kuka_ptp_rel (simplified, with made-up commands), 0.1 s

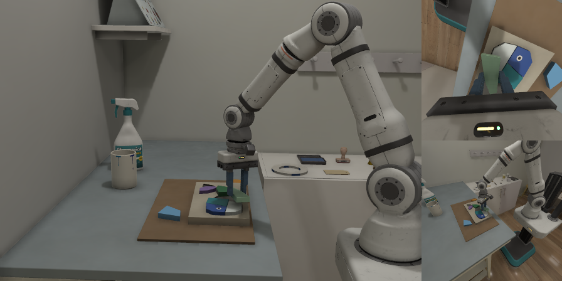R joints 33 21 118 1 42 27, 436 -246 78, 0 1 -100, 88 48 1, 33. Torso joints 540. Base. Camera 405 1018 509, 8 -97 -22, -100 -9 1

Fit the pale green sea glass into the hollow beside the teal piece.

PTP_REL {A1 1.29, A2 1.23, A3 -1.55, A4 -0.18, A5 0.45, A6 5.45}
GRIP(30.4)
